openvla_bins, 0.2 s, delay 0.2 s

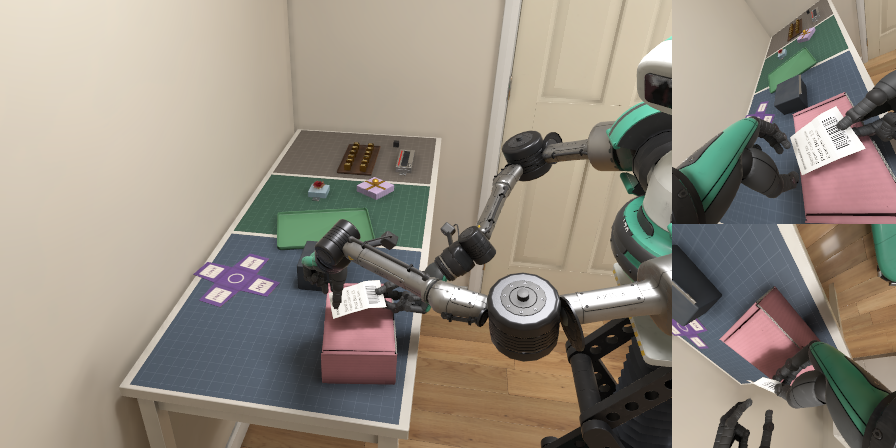R 96 147 1206, -99 11 -12, 4 86 51, 0, tips 15 41 124, 24 50 126, 6 53 124, -10 43 56, -22 42 51. L -7 143 1163, 2 86 52, 26 50 -83, 35, tips 15 -21 125, 23 -72 125, 6 -72 125, -10 -40 66, -22 -39 60. Base. Camera 888, -2 -86 -51

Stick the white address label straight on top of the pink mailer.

127 132 130 130 146 123 1 128 128 128 128 128 128 128 128 128 128 128 128 128 128 128 132 127 141 128 128 128 94 128 128 128 128 128 128 128 128 128 128 128 128 128 128 128 128 128 128
